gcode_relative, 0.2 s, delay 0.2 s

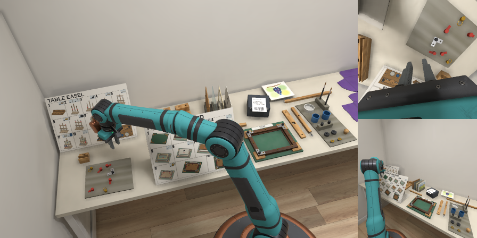R 534 639 912, 1 0 -100, -68 74 -1, 26. Base. Camera -475 451 2008, 70 -10 -70, -20 -98 -6

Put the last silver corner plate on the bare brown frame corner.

G91 G1 X-14.3 Y6.4 Z-22.5 A0.0 B0.0 C-0.5 S25.6
